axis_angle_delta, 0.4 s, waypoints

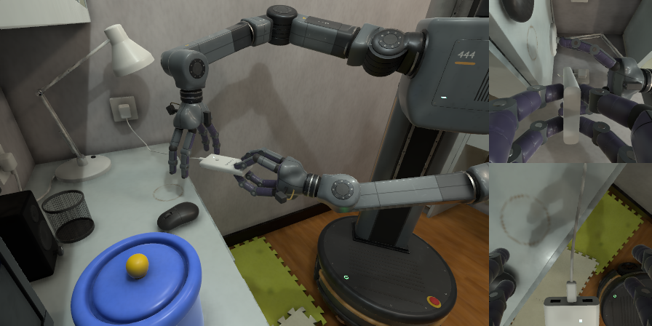R 409 -726 856, 0 0 -100, -99 15 0, 147, tips 22 -83 177, 22 84 177, -22 79 178, -22 -84 177. L 431 -567 866, -13 -99 -1, 0 -1 100, 10, tips 22 14 175, 22 -15 175, -22 -15 175, -22 15 175. Camera 1003 -376 1218, -83 -27 -49, -32 95 2

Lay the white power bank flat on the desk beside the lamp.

right position: 0.0 0.2 0.1; rotation: -0.65 0.14 -0.74 0.5; gripper: 14.7; thumb: 0.0 0.4 -0.1; index: 0.0 -0.3 -0.1; middle: 0.0 0.3 -0.2; ring: 0.0 0.3 -0.1
left position: 0.0 0.1 0.1; rotation: -0.99 0.10 0.05 0.3; gripper: 0.0; thumb: 0.0 -2.8 -1.5; index: 0.0 4.2 -2.6; middle: 0.0 4.0 -2.3; ring: 0.0 -4.0 -2.4
